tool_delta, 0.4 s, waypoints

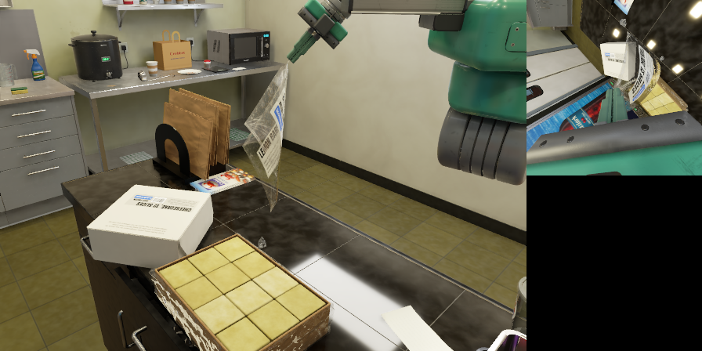R 72 139 944, -65 76 2, 76 65 -1, 1. Base. Camera 641, 1 43 90, 100 -1 0

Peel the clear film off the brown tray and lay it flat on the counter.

R525504587503510511499 B500500500
